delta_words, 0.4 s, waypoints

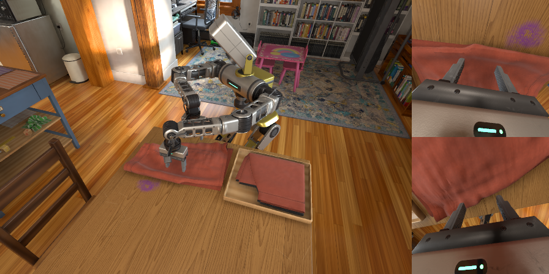R -59 753 877, 0 100 1, -94 0 33, 70. L -134 753 665, 0 100 0, -94 0 33, 69. Base. Camera 840, 0 66 75, 100 0 0

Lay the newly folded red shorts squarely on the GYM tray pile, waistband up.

R left 1 down 67 near 5 ccw 1 L right 6 down 67 near 4 ccw 2 B500500500
